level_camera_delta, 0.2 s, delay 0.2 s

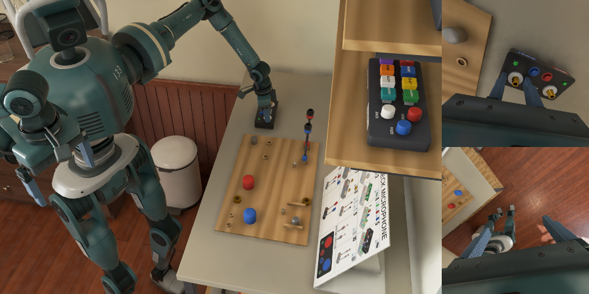R -339 619 567, 0 100 0, -60 0 -80, 110. L 119 1107 1312, 15 99 -1, 5 0 100, 36. Base. Camera 1152, -4 69 72, 100 6 0

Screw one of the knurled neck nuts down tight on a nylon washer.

L500492500500500500505 B500500500
